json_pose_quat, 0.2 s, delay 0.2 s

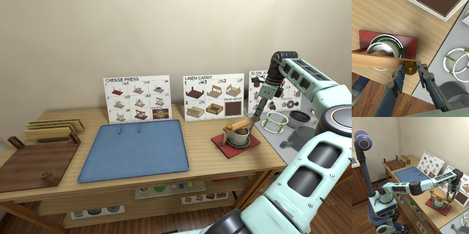R 523 -376 176, 0 0 -100, 66 -75 0, 31. Base. Head -7 40. Camera 5 125 632, 77 -9 -64, -12 -99 0
{"arm": {"position": [0.523, -0.376, 0.176], "rotation": [0.001, 0.936, 0.352, -0.001], "gripper": 0.031}, "base": [0.000, 0.000, 0.000], "head": [-0.121, 0.690]}

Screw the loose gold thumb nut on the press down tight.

{"arm": {"rotation": [0.004, 0.996, -0.089, 0.000], "gripper": 0.021}}
